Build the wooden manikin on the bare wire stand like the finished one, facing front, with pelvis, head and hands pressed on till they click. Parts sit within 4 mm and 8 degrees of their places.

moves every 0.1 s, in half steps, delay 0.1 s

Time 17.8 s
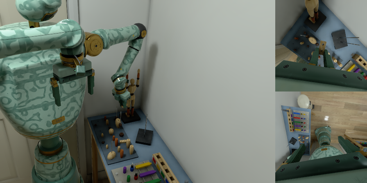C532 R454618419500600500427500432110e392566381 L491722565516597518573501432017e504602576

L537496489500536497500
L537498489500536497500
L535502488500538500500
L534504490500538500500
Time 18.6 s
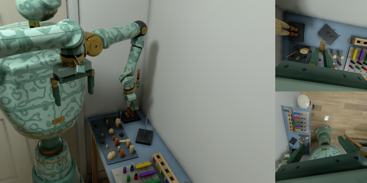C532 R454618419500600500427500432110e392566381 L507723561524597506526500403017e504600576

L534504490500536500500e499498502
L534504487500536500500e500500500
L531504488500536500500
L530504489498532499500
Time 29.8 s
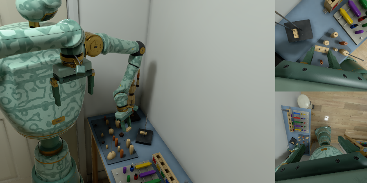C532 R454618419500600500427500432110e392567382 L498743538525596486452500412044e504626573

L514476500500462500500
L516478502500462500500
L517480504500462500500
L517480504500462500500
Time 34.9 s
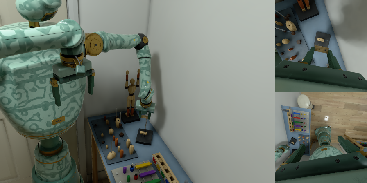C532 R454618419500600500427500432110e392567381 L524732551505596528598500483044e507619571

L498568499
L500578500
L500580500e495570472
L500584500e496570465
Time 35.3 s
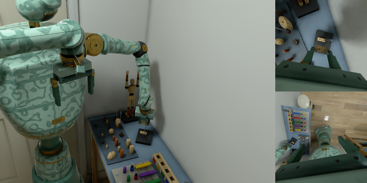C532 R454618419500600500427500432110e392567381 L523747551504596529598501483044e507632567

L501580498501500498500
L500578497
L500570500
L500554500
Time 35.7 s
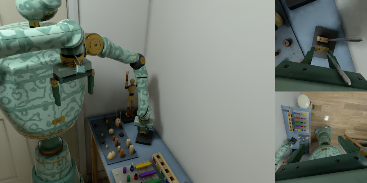C532 R454618419500600500427500432110e392567381 L523764551505596529598501483044e504647559

L500532500
L500514500
hold
hold
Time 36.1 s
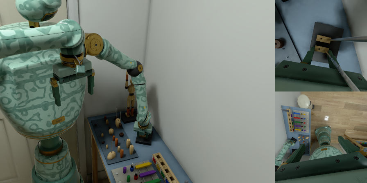C532 R454618419500600500427500432110e392567381 L523770551505596529598500482044e502651556

hold
L500500500500500500510
L500500500500500500507
hold
hold
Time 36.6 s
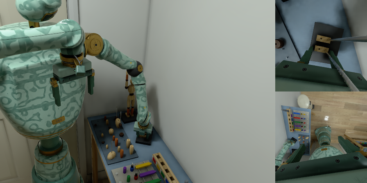C532 R454618419500600500427500432110e392567381 L523770551505596529598501482050e502651556

hold
hold
L498486499
L498470496
L493448483500502500500
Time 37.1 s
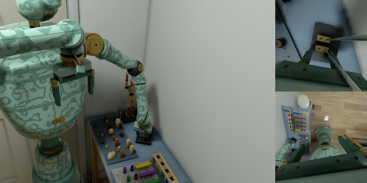C532 R454618419500600500427500432110e392567381 L523766550505596529598500482050e503648558

L480434466500506500483
L460436452503514500500
L440448443506524499500
L424466441507530497500
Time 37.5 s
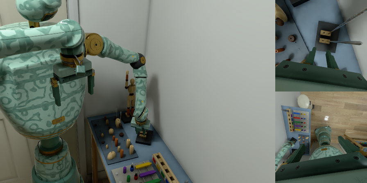C532 R454618419499600500427500432110e392567381 L516755541508595530596500472033e506640562

L415480447507534497500
L406494456507536497500
L404502466507534497500
L408512481505532496500
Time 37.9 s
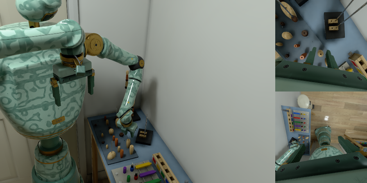C532 R454618419499600500427500432110e392567381 L497752531518593531586500449033e503647560

L415518496505528496500
L436518504504518498500
L460514508503510500500
L483508507
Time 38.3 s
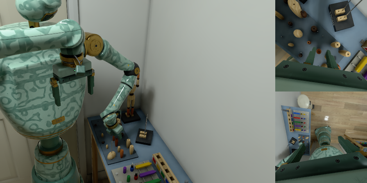C532 R454618420500600500427500432110e392567382 L483756531524592530578500437033e498655558

L495502504500502500500
hold
hold
hold
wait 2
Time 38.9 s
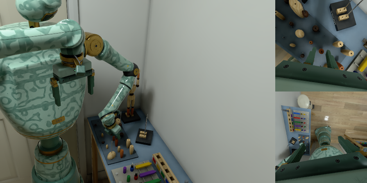C532 R454618419500600500427500432110e392567381 L482756532524592530577500436033e497655558

L501510498
L502522497
L501534496
L501540498
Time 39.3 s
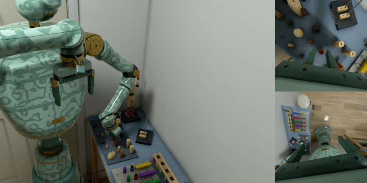C532 R454618419500600500427500432110e392567381 L483760531524592530577500436033e496657557

L501534498
L500522500
L498510499
hold
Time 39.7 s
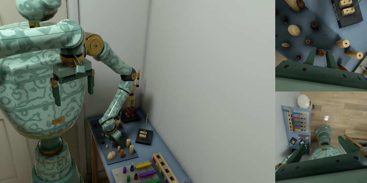C532 R454618419500600500427500432110e392567381 L483766531524592530577500436033e494660555

L500500500
L500500500500500500467
hold
L500500500
hold
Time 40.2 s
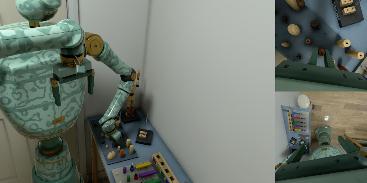C532 R454618419500600500427500432110e392567381 L483766531524592530577501436019e494661554

hold
hold
L500488500
L502472504500502500500e514482508
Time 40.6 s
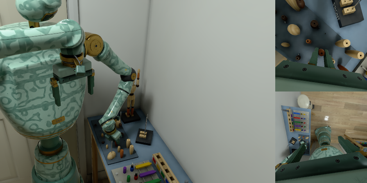C532 R454618419500600500427500432110e392567381 L483766531524592530577501436019e495660555

L508452513500510500500e523466519
L518438523500522500500
L525436530500530500500
L532438535501534498500
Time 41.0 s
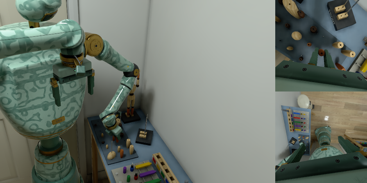C532 R454618419500600500427500432110e392567381 L485755534527592527570500428019e500650561

L533444536501534498500
L535446537498536499500
L538448537498536499500
L541450536500536500500
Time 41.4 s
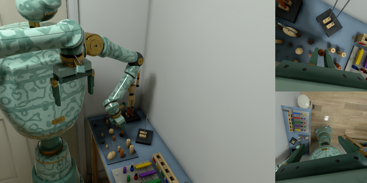C532 R454618419500600500427500432110e392567381 L493743542534592519549500413019e504635568

L543450536501536498500
L548452536501536498500
L551454536500536500500
L552454537500536500500
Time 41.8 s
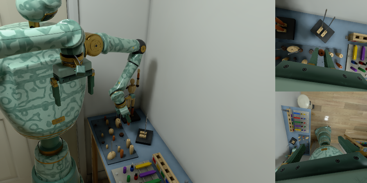C532 R454618419500600500427500432110e392567381 L503733549538592510524500403019e505618574

L554456538498534499500
L555458537498534499500
L554460534500534500500
L547462531500530500500
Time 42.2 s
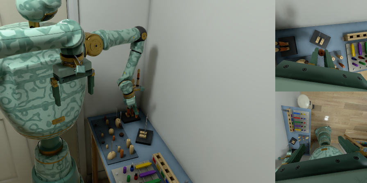C532 R454618420500600500427500432110e392567381 L514724557539592499498500400019e504602576

L535472523500522500500
L524482515500514500500
L513492506
hold
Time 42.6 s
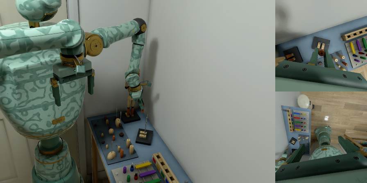C532 R454618419500600500427500432110e392567381 L521718561538592494484500401019e503596576

L500498500
hold
hold
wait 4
L518502496
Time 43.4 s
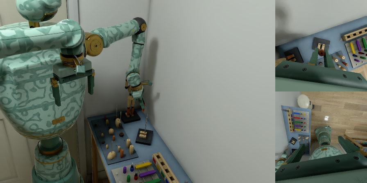C532 R454618419500600500427500432110e392567381 L521718561538592494484500401019e503596576

L535504493
L535506493
L523506495
L512508496500502497500
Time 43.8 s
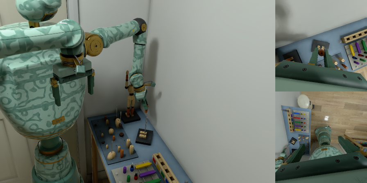C532 R454618419500600500427500432110e392567381 L527719560538592494484500401019e504597576

L503510500
L502514501
L500514500
L498510499
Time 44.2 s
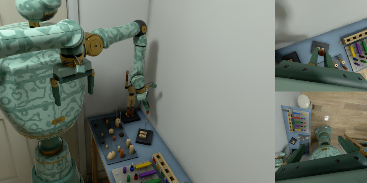C532 R454618420500600500427500432110e392567381 L529722560539592493483500401019e504600576

hold
hold
hold
L500510500
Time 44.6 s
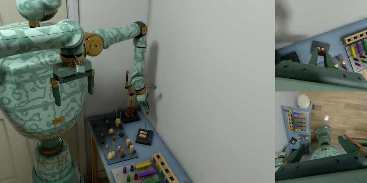C532 R454618419500600500427500432110e392567381 L528723560539592493483500401019e504601576

L500524500
L500546500
L500564500
L500574500
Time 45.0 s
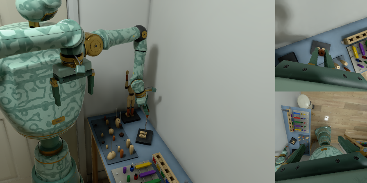C532 R454618419500600500427500432110e392567381 L529732560539592493483500401019e505610575

L499576502
L499576502
L500578500
L500574500
